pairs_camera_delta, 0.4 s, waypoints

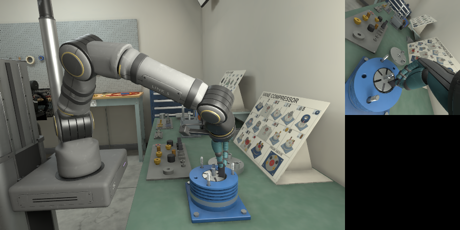R 135 133 556, 9 97 24, 40 -25 88, 0, tips 13 33 105, 20 46 106, 5 45 105. Base. Camera 368, -4 -98 -20

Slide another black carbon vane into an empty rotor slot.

position x=+0 y=+9 z=+2 rotation rx=-0.1 ry=-0.3 rz=-0.1 thumb thumb_x=+1 thumb_y=+8 thumb_z=-3 index index_x=-1 index_y=-4 index_z=-1 middle middle_x=+0 middle_y=-3 middle_z=-2 | base forward=+0 left=+0 turn_left=+0.0
